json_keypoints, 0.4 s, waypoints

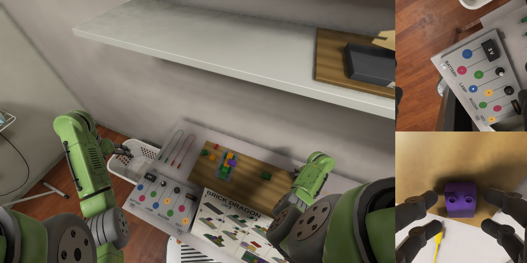R 357 -586 34, -2 -20 -98, 100 -5 0, 46, tips 18 -31 146, 18 31 146, -18 30 146, -18 -30 146. L 410 337 283, 0 0 -100, 54 -84 0, 126, tips 18 74 147, 18 -74 147, -18 -74 147, -18 74 147. Base. Camera 105 -5 903, 58 -3 -81, -5 -100 0
{"right": {"points": [359.3, -562.8, 151.6, 324.6, -584.7, 34.1, 390.4, -588.3, 33.8], "thumb": [17.9, -30.9, 146.2], "index": [18.4, 31.0, 146.5], "middle": [-18.4, 29.9, 146.2], "ring": [-18.4, -29.7, 146.2]}, "left": {"points": [410.0, 336.9, 403.0, 449.2, 275.1, 283.1, 370.9, 398.4, 282.9], "thumb": [18.4, 74.0, 146.6], "index": [18.4, -74.1, 146.5], "middle": [-18.4, -74.1, 146.5], "ring": [-18.4, 74.1, 146.5]}, "base": [0.0, 0.0, 0.000]}

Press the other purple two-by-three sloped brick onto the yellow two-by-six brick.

{"right": {"points": [359.4, -562.7, 151.7, 340.7, -585.5, 34.2, 374.4, -587.3, 34.0], "thumb": [18.3, -17.3, 146.2], "index": [18.4, 16.7, 146.5], "middle": [-18.4, 16.8, 146.2], "ring": [-18.4, -16.6, 146.2]}, "left": {"points": [410.0, 337.1, 403.0, 449.3, 275.1, 283.2, 370.9, 398.4, 282.8]}}
